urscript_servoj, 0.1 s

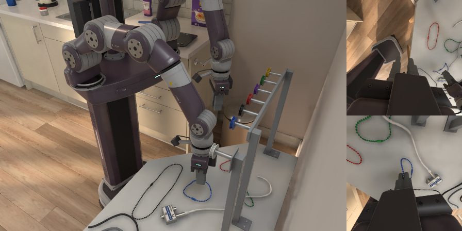R joints -14 54 22 68 -5 33 -14, 544 -81 873, 8 -3 -100, 52 -85 7, 4. L joints -7 20 22 111 0 27 61, 400 152 989, 0 0 -100, 81 -59 0, 22. Torso joints 769. Base. Camera 916 -533 1567, -60 53 -60, 67 74 -1
servoj([-0.2401, 0.9356, 0.3818, 1.1842, -0.0913, 0.5749, -0.2391]) # right
rq_move(245) # right
servoj([-0.1136, 0.3473, 0.3766, 1.9417, -0.0081, 0.4717, 1.0608]) # left
rq_move(196) # left
set_torso([0.769])
set_base([0.000, 0.000, 0.0000])

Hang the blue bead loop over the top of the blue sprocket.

servoj([-0.2384, 0.8305, 0.3832, 1.2494, -0.1240, 0.5749, -0.3647]) # right
rq_move(239) # right
servoj([-0.1872, 0.4755, 0.3813, 1.8228, -0.0137, 0.4381, 1.1401]) # left
set_base([0.000, 0.000, 0.0007])
